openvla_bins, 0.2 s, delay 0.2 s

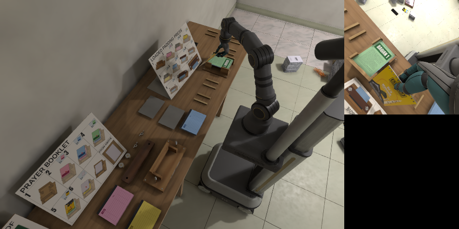R 275 -376 1342, -54 22 81, 71 63 30, 0, tips 13 35 104, 17 45 105, 3 43 106. Base. Camera 1097, 0 -57 -82

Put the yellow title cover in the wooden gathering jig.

153 113 151 133 121 132 0 128 128 128 128 128 128 128 128 128 128 128 128
